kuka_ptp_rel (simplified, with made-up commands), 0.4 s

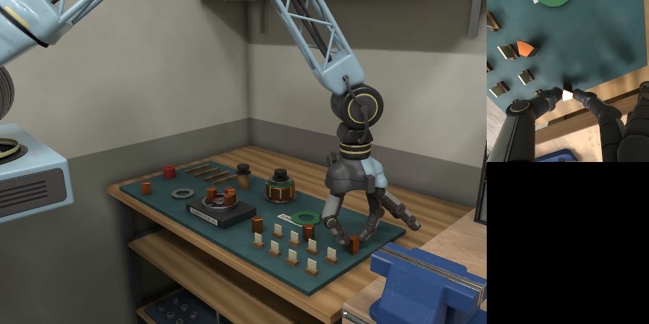R joints 24 47 -6 102 9 30 -12, 662 -322 54, 4 -2 -100, 92 -40 4, 17, tips 0 -22 176, 30 124 157, 0 18 178, -30 124 157. Torso joints 588. Camera -25 -826 497, 59 74 -32, 78 -63 -3

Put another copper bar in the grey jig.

PTP_REL {A1 -0.08, A2 -0.72, A3 -0.11, A4 0.16, A5 -0.08, A6 0.53, A7 0.06}
GRIP(0.5)
SET_thumb({thumb_x 0.0, thumb_y 3.9, thumb_z -1.6})
SET_index({index_x 0.0, index_y -9.3, index_z 7.0})
SET_middle({middle_x 0.0, middle_y -5.5, middle_z -2.4})
SET_ring({ring_x 0.0, ring_y -9.3, ring_z 7.0})
